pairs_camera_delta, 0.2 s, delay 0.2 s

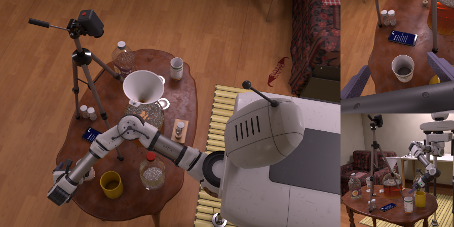R -396 215 1536, 3 -35 94, 100 -2 -4, 110. Base. Camera 1639, 0 -51 -86

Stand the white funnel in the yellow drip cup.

position x=+23 y=-52 z=-65 rotation rx=+1.7 ry=-10.3 rz=-26.4 | base forward=+0 left=+0 turn_left=+0.0
